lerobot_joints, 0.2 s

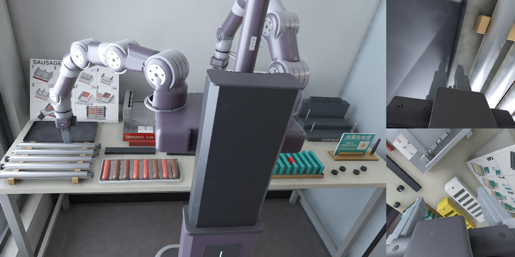R joints -15 37 10 96 0 36 -45, 475 -74 1100, 1 0 -100, 87 -50 1, 94. L joints 54 89 -1 59 0 33 -143, 348 592 846, -1 -1 -100, -100 -3 1, 18. Torso joints 884. Base. Camera -726 242 1610, 83 -16 -53, -12 -99 10
{"right_j1.pos": -15.2, "right_j2.pos": 36.7, "right_j3.pos": 9.9, "right_j4.pos": 96.2, "right_j5.pos": -0.1, "right_j6.pos": 36.5, "right_j7.pos": -44.8, "right_grip.pos": 100, "left_j1.pos": 54.5, "left_j2.pos": 89.2, "left_j3.pos": -1.1, "left_j4.pos": 58.9, "left_j5.pos": -0.1, "left_j6.pos": 33.3, "left_j7.pos": -142.8, "left_grip.pos": 19, "t1.pos": 884.1, "forward.pos": 0.0, "left.pos": 0.0, "turn_left.pos": 0.0}

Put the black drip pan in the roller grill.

{"right_j1.pos": -15.2, "right_j2.pos": 36.7, "right_j3.pos": 9.9, "right_j4.pos": 96.2, "right_j5.pos": -0.1, "right_j6.pos": 36.5, "right_j7.pos": -44.8, "right_grip.pos": 100, "left_j1.pos": 54.4, "left_j2.pos": 90.4, "left_j3.pos": -1.0, "left_j4.pos": 57.9, "left_j5.pos": -0.1, "left_j6.pos": 32.7, "left_j7.pos": -142.7, "left_grip.pos": 19, "t1.pos": 884.2, "forward.pos": 0.1, "left.pos": -0.1, "turn_left.pos": 0.0}
